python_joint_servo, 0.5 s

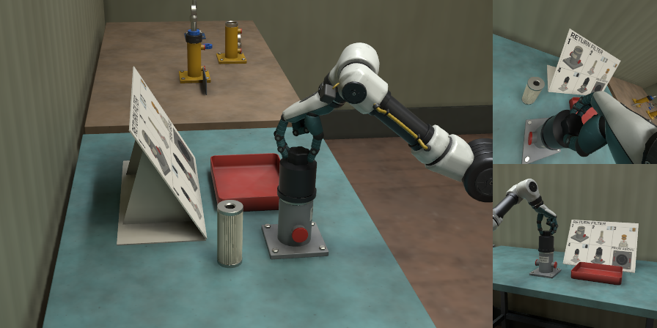R joints 40 5 89 -10 -94 20, 593 -308 213, -1 0 -100, 90 -44 -1, 37, tips 16 21 124, 24 73 125, 6 73 125, -10 42 57, -22 42 51. Torso joints 382. Base. Camera 665 947 783, 2 -90 -43, -100 -4 2
arm.servo_j([0.693, 0.089, 1.556, -0.178, -1.637, 0.348])
arm.gripper.move(0.037)
arm.move_thumb(0.016, 0.021, 0.124)
arm.move_index(0.024, 0.073, 0.125)
arm.move_middle(0.006, 0.073, 0.125)
arm.move_ring(-0.010, 0.042, 0.057)
arm.move_little(-0.022, 0.042, 0.051)
torso.move(0.382)
base.move(0.000, 0.000, 0.000)

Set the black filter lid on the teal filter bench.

arm.servo_j([0.772, 0.356, 1.470, 0.702, -1.689, -0.515])
arm.gripper.move(0.022)
arm.move_thumb(0.018, 0.050, 0.115)
arm.move_index(0.022, 0.058, 0.121)
arm.move_middle(0.006, 0.059, 0.120)
arm.move_ring(-0.010, 0.043, 0.056)
